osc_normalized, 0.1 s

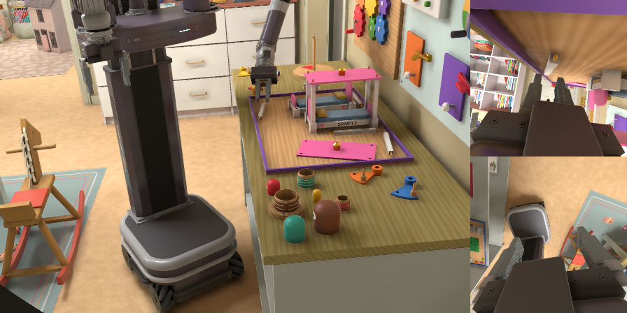R 323 -257 254, 0 0 -100, 0 -100 0, 94. L 231 309 49, 61 -53 -59, 66 76 0, 25. Base. Camera 1629 -624 667, -77 44 -45, 53 85 -7

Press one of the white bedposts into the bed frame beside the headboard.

[0.000, 0.000, 0.000, 0.000, 0.000, 0.000, -1.00, 0.000, 0.002, -0.003, 0.000, 0.000, 0.000, 0.47, 0.000, 0.000, 0.000]
